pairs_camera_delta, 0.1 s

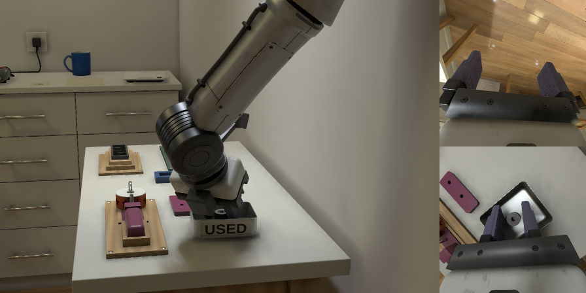R 4 91 918, 25 59 77, 92 10 -38, 30. L -496 -92 912, -1 97 24, -94 7 -32, 94. Camera 344, 1 -97 -24

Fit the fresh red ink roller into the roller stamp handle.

R: position x=+0 y=-6 z=-1 grip=+6
